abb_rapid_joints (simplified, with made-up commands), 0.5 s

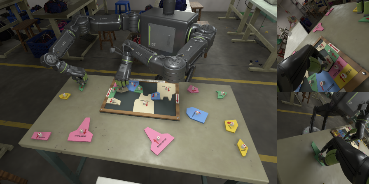R joints 100 42 -120 61 -44 100 46, 466 -323 26, -2 1 -100, -83 56 2, 4, tips 15 32 124, 16 59 126, 6 43 74, -10 40 66, -21 39 60. L joints 86 -1 -93 109 52 -107 115, 382 -86 36, 1 1 -100, -99 -17 -1, 1, tips 17 -34 125, 17 -56 126, 7 -44 64, -10 -42 57, -22 -42 52. Torso joints 304. Base. Camera 867 366 608, -60 -42 -69, -55 84 -3
T_ROB_R: MoveAbsJ [100.2,42.3,-120.1,61.1,-43.9,100.4,46.5], v10, fine, tool0;
T_ROB_R: g_MoveTo 3.9;
T_ROB_R: Set_thumb [14.9,32.4,124.3];
T_ROB_R: Set_index [15.6,59.2,126.0];
T_ROB_R: Set_middle [6.3,43.3,74.1];
T_ROB_R: Set_ring [-10.2,40.1,66.0];
T_ROB_R: Set_little [-21.2,39.3,59.6];
T_ROB_L: MoveAbsJ [86.0,-1.1,-92.7,109.1,51.8,-107.1,115.1], v10, fine, tool0;
T_ROB_L: g_MoveTo 1.2;
T_ROB_L: Set_thumb [16.8,-33.9,124.6];
T_ROB_L: Set_index [16.6,-56.1,125.9];
T_ROB_L: Set_middle [6.5,-44.1,64.2];
T_ROB_L: Set_ring [-10.3,-42.4,57.4];
T_ROB_L: Set_little [-21.7,-41.5,52.0];
Set_torso [303.8];
Set_base [0.0,0.0,0.0];

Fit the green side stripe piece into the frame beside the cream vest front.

T_ROB_R: MoveAbsJ [100.1,42.3,-120.1,60.8,-44.0,100.4,46.3], v10, fine, tool0;
T_ROB_R: g_MoveTo 0.0;
T_ROB_R: Set_thumb [15.8,40.3,121.7];
T_ROB_R: Set_index [17.0,48.8,123.1];
T_ROB_R: Set_middle [6.2,43.3,71.1];
T_ROB_R: Set_ring [-10.2,40.1,63.0];
T_ROB_R: Set_little [-21.2,39.3,56.6];
T_ROB_L: MoveAbsJ [86.7,-1.6,-94.3,109.2,52.5,-106.1,116.7], v20, fine, tool0;
T_ROB_L: g_MoveTo 0.0;
T_ROB_L: Set_thumb [17.6,-42.6,122.6];
T_ROB_L: Set_index [17.8,-47.6,123.0];
T_ROB_L: Set_middle [6.5,-44.1,64.0];
T_ROB_L: Set_ring [-10.6,-41.9,57.2];
T_ROB_L: Set_little [-21.2,-41.1,52.8];
Set_base [-0.1,-0.1,0.0];
